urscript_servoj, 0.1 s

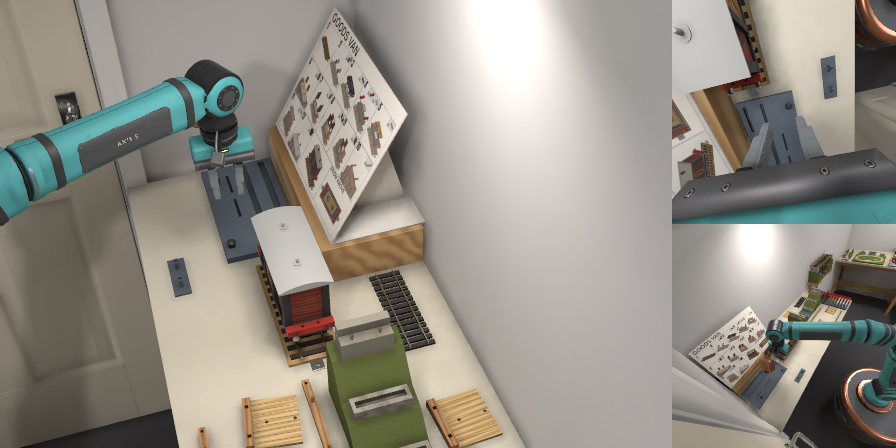R joints -14 14 79 0 87 -64, 777 179 179, 0 -1 -100, -98 21 0, 33. Base. Camera 353 -1095 1243, 34 67 -66, 87 -48 -4
servoj([-0.2458, 0.2408, 1.3760, -0.0053, 1.5258, -1.1116])
rq_move(177)
set_base([0.000, 0.000, 0.0000])

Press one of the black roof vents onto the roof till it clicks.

servoj([-0.2733, 0.2478, 1.4749, 0.0013, 1.4190, -1.0846])
set_base([0.000, 0.000, 0.0003])
